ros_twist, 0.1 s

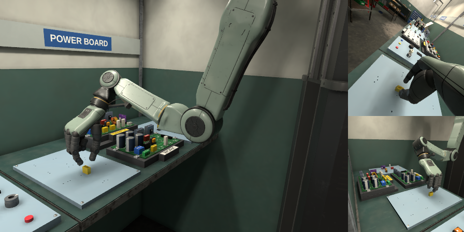R 546 29 53, 0 0 -100, 38 92 0, 11, tips 20 35 149, 21 77 150, 8 53 89, -13 49 79. Camera 93 596 370, 27 -93 -24, -96 -29 4

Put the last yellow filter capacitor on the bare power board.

twist: {linear: {x: 0.002, y: -0.002, z: -0.089}, angular: {x: 0.00, y: 0.00, z: -0.16}}
gripper: {position: 0.011}
thumb: {thumb_x: 0.000, thumb_y: 0.000, thumb_z: 0.000}
index: {index_x: 0.000, index_y: 0.000, index_z: 0.000}
middle: {middle_x: 0.000, middle_y: 0.000, middle_z: 0.000}
ring: {ring_x: 0.000, ring_y: 0.000, ring_z: 0.000}
